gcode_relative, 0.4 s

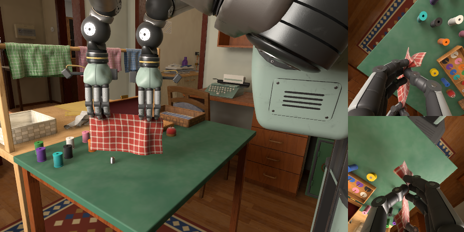R 435 -40 195, -1 0 -100, -53 85 0, 0, tips 0 -4 143, 23 3 145, 0 12 147, -23 3 144. L 562 33 201, 1 -1 -100, 53 -85 1, 0, tips 0 5 143, 23 -3 144, 0 -11 147, -23 -3 144. Base. Camera 98 567 389, 37 -89 -27, -92 -39 4

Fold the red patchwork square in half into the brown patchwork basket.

T1 G91 G1 X0.0 Y0.0 Z0.0 A0.0 B0.0 C0.0 S0.5
